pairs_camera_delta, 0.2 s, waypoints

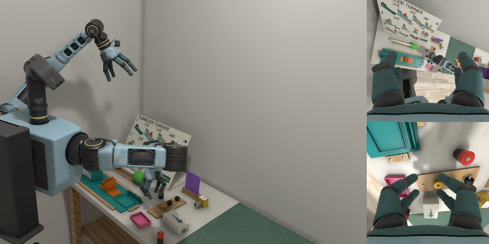R -138 326 1494, 0 96 28, 79 -17 59, 37, tips 18 -27 131, 19 26 131, -19 26 131, -19 -26 131. L -276 -214 1454, 41 78 47, 83 -11 -55, 112, tips 19 66 131, 19 -66 131, -19 -66 131, -19 66 131. Base. Camera 1697, 7 -93 -35

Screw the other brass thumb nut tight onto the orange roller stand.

R: position x=+28 y=+13 z=-13 rotation rx=-1.7 ry=+18.0 rz=+7.3 grip=-1 thumb thumb_x=+0 thumb_y=+0 thumb_z=+0 index index_x=+0 index_y=+0 index_z=+0 middle middle_x=+0 middle_y=+0 middle_z=+0 ring ring_x=+0 ring_y=-1 ring_z=+0 | L: position x=+0 y=+0 z=+0 | base forward=+0 left=+0 turn_left=+0.0
